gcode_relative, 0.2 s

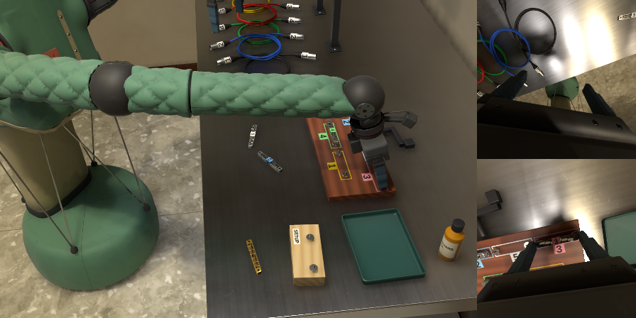R 1112 25 43, 21 15 -97, 59 -81 0, 83. L 600 229 196, 0 0 -100, 0 -100 0, 110. Camera 1335 -841 882, -42 60 -68, 85 52 -6

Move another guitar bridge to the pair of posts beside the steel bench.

T1 G91 G1 X-0.2 Y0.1 Z-1.4 A0.0 B0.0 C0.0 S73.6
